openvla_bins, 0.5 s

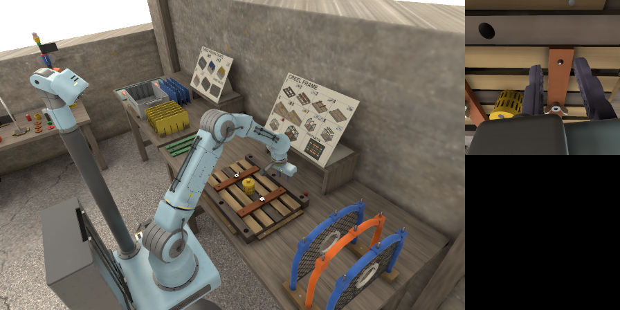R 217 93 1264, 16 73 66, 71 38 -59, 32. Base. Camera 950, -8 -80 -60

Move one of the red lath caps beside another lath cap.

194 153 131 139 161 141 114 128 128 128
